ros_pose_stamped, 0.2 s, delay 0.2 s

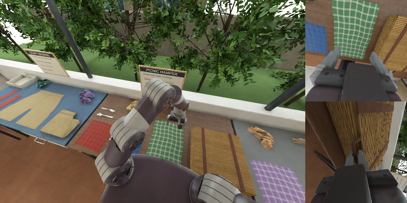R 144 -414 102, 76 -1 -64, 64 -1 76, 16. L 411 -42 302, 0 0 -100, 0 -100 0, 94. Base. Head 15 48. Camera 16 17 958, 65 17 -74, 26 -97 0
right_pose: {position: {x: 0.1443, y: -0.4142, z: 0.1022}, orientation: {x: 0.644, y: 0.638, z: 0.297, w: 0.299}}
right_gripper: {position: 0.0159}
left_pose: {position: {x: 0.4112, y: -0.0420, z: 0.3024}, orientation: {x: -1.000, y: 0.000, z: 0.001, w: 0.001}}
left_gripper: {position: 0.0940}
base: {forward: 0.0000, left: 0.0000, turn_left: 0.000}
head: {pan: 0.262, tilt: 0.839}

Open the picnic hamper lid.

right_pose: {position: {x: 0.1441, y: -0.4141, z: 0.1024}, orientation: {x: 0.643, y: 0.639, z: 0.296, w: 0.301}}
right_gripper: {position: 0.0089}
